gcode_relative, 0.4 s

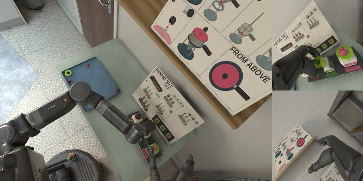R 530 -123 553, 63 77 11, 73 -63 26, 96, tips 15 -12 123, 21 106 124, 4 106 125, -13 107 122, -28 104 102. L 606 10 151, -1 1 -100, -99 -16 0, 40, tips 16 -18 124, 24 -73 125, 6 -73 125, -9 -40 58, -21 -40 53. Base. Camera 359 -83 1067, 30 34 -89, 88 -45 13

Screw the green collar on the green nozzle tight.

T1 G91 G1 X0.2 Y0.6 Z0.0
T2 G91 G1 X-2.0 Y-0.3 Z-0.7 A0.3 B-0.2 C-41.1 S25.3
T2 M100 (ring) -0.5 -2.5 -1.9
T2 M100 (little) -0.4 -1.0 -1.8
